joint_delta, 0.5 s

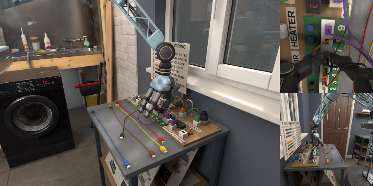R joints -14 64 -29 88 -139 -42 -37, 779 -62 65, -5 1 -100, -100 -5 5, 5, tips 0 -14 175, 30 106 171, 0 14 178, -30 98 175. Torso joints 650. Base. Camera 354 -707 447, 40 84 -36, 90 -44 -2

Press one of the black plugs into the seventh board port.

R502511504496505507498495t500520490i500502499m500469483r500500500 B500500500
